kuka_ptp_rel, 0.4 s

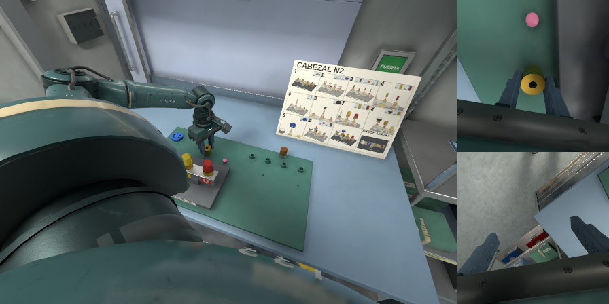R joints 117 56 -93 121 -68 98 -114, 358 -214 330, 0 0 -100, 0 100 0, 110. L joints 38 81 -59 94 -100 71 -73, 376 491 46, -1 1 -100, -100 -8 1, 33. Torso joints 488. Base. Head 47 46. Camera 84 59 557, 47 51 -72, 73 -68 0

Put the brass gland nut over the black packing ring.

L: PTP_REL {A1 -0.57, A2 9.77, A3 2.22, A4 8.72, A5 5.49, A6 1.00, A7 39.76}
L: GRIP(21.6)
